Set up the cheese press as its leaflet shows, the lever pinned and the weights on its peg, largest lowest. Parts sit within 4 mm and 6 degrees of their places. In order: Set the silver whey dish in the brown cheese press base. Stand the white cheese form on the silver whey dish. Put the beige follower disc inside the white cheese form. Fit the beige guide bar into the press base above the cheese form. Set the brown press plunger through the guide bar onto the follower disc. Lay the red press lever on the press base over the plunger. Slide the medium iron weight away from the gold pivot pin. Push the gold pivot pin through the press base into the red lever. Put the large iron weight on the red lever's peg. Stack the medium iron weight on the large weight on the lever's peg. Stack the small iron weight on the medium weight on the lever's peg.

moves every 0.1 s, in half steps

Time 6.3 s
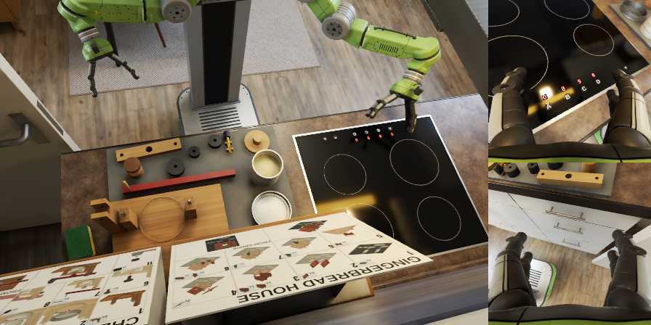C566 R416743423539568438413506451126t518426647i518574647m482574647r482426647e466705480 L654743396468562429406485530126t518574647i518426647m482426647r482574647e606711477

R498500502 L498498502
R487500487t500506500i500494500m500494500r500506500 L484502495504500500500
R471498464502502498500t500512500i500489500m500489500r500511500 L459506483510500497500
R458496437506504496500t500511500i500489500m500489500r500511500 L428510471518498497500
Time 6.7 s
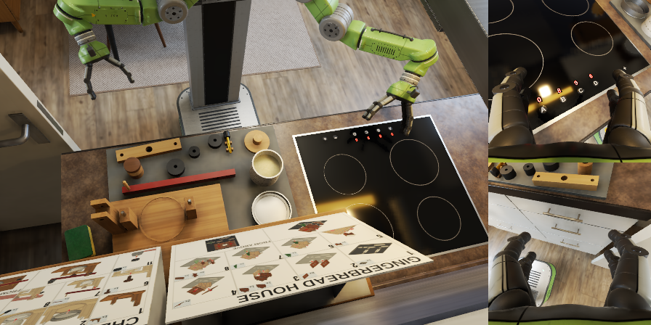C566 R413742419539568438413507452114t518435647i518565647m482565647r482435647e462706479 L649745393468566432406485529126t518574647i518426647m482426647r482574647e604712476

R450492415510506493500t500509499i500490499m500490499r500511499 L403512462526496496500
R455486399512508495500t500506500i500489500m500489500r500511500 L391508463528492494500
R465482394512508497500t500505500i500489500m500489500r500511500 L388502470528488494500
R485480395514506499500t500506500i500488500m500488500r500512500 L388494480524484492500
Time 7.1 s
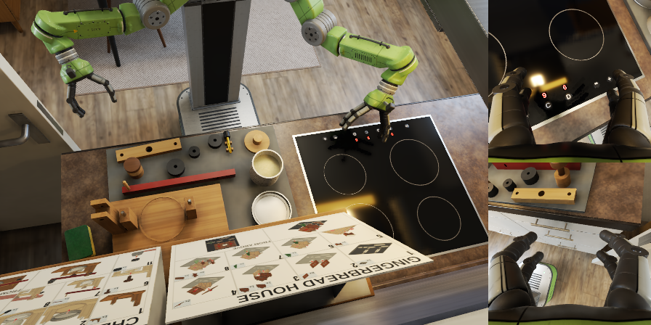C566 R404740398540572443411515456093t518443647i518552647m482552647r482448647e448705472 L627746387476579444403484519126t518574647i518426647m482426647r482574647e590716474

R505478397514502503500t500507500i500489500m500489500r500511500 L389486486521484491500
R534482407517498509500t500508500i500489500m500489500r500511500 L391474495517482489500
R559488422517496513500t500508500i500488500m500488500r500512500 L396462501513480487500
R580492444517494517500t500508500i500488500m500488500r500512500e524500474 L402452509507478487500e443510518
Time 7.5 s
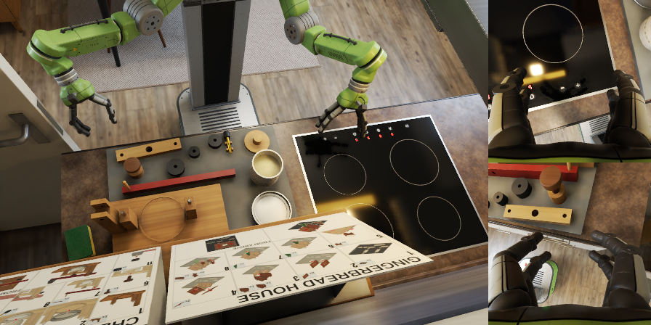C566 R412738380537581454411515456069t518453647i518539647m482539647r482462647e443702462 L605741386491586450400492503126t518574647i518426647m482426647r482574647e576719476

R594494464515492519500t500509500i500495500m500495500r500505500e535506490 L407444512501476488500e449506519
R605494479513490521500t500509500i500495500m500495500r500505500e544506501 L415438518497476490500e455502519
R607488489509490521500t500511500i500496500m500496500r500503500e545502511 L425432521495476492500e463498515
R610482495505492520500t500503500i500493499m500493499r500507499e543502517 L443440520494480494500
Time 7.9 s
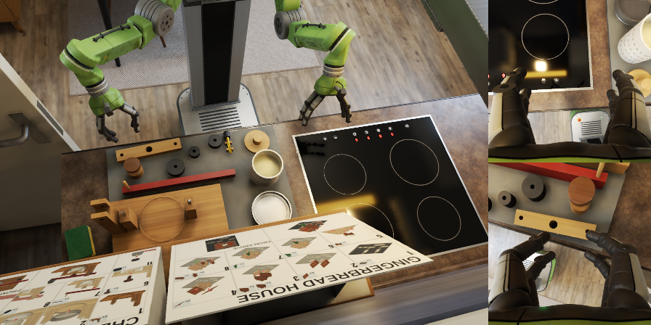C566 R433737375526590464413506451051t518465647i518532647m482532647r482468647e452703462 L589728389507585448401500486126t518574647i518426647m482426647r482574647e566720480

R610476497501492518500t500510498i500481496m500481496r500519496 L459454515494484496500
R608470497499492518500t500503500i500499500m500499500r500501500 L477472510496490498500
R606466495495494516500t500509499i500494499m500494499r500506499e527512512 Le496496500
R606460493491496513500t500499501i500509502m500509502r500491502e523512512
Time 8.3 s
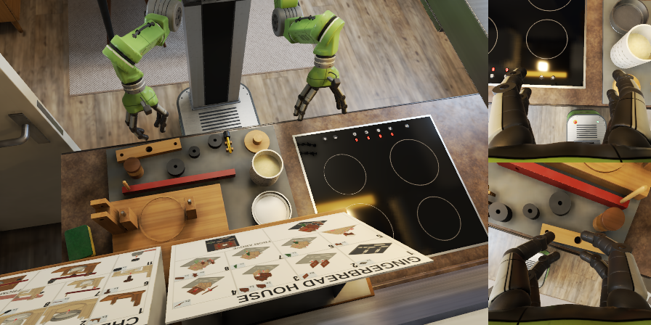C566 R455731374516592463415493448036t518472646i518524646m482524646r482476646e459704466 L585723391512584447402501479126t518574647i518426647m482426647r482574647e563719482

R606458493489498509500e521506511
R602456493486498507500r500493501e518500505 Le502498498
R596456493486498503500
R578462495486498501500
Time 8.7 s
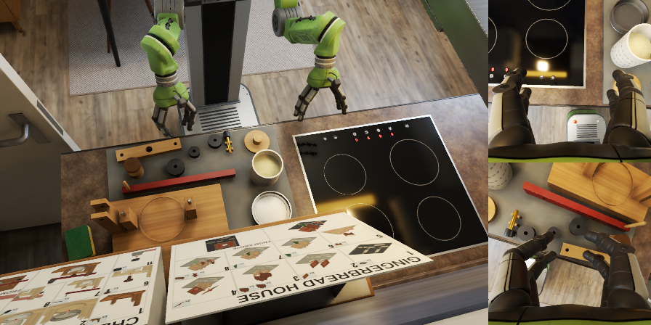C566 R475722372511588455416485448045t518469647i518530647m482530647r482469647e463705467 L585723391511584447402500480126t518574647i518426647m482426647r482574647e563719482

R558470496490500499500
R536484498494500498500 L498498502
hold
hold
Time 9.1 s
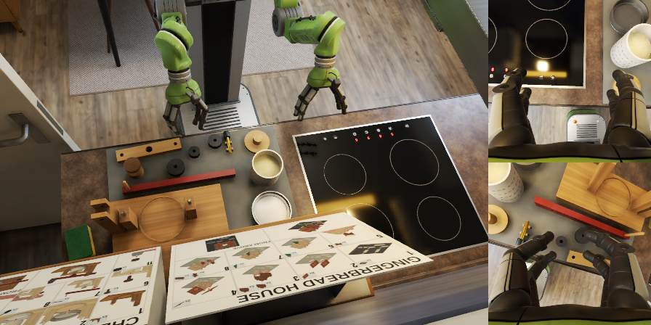C566 R481719371511587451416483449045t518469647i518530647m482530647r482469647e464704467 L585723391511584447402500480126t518574647i518426647m482426647r482574647e563719482

hold
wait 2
R500498504
L500498504
R498498504
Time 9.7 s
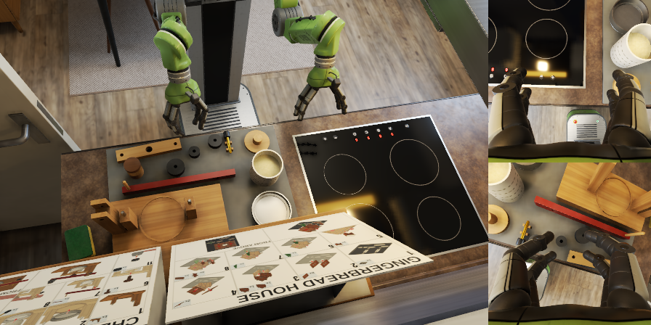C566 R481719371512587451416483449045t518469647i518530647m482530647r482469647e464704467 L585723391511584447402500480126t518574647i518426647m482426647r482574647e563719482

hold
hold
R500498502
B501497500
B504489499
